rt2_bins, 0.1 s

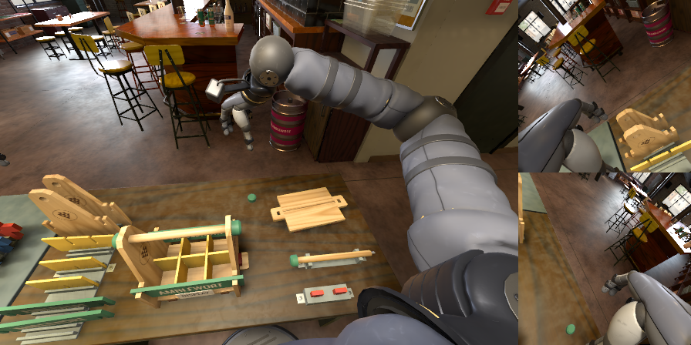R 537 -132 362, -1 -1 -100, 95 31 -2, 82, tips 15 -3 125, 24 92 126, 6 97 125, -10 40 66, -21 39 59. L 594 412 366, 0 0 -100, -97 25 0, 82, tips 15 3 125, 24 -92 126, 6 -97 125, -10 -40 66, -21 -39 60. Base. Camera 125 -29 658, 65 -26 -72, -37 -93 0

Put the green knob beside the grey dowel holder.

0 131 126 111 128 130 133 84 128 132 128 128 123 128 128 124 128 128 128 128 128 128 128 128 128 128 128 128 128 84 128 124 128 128 133 128 128 132 128 128 128 128 128 128 128 128 128 128
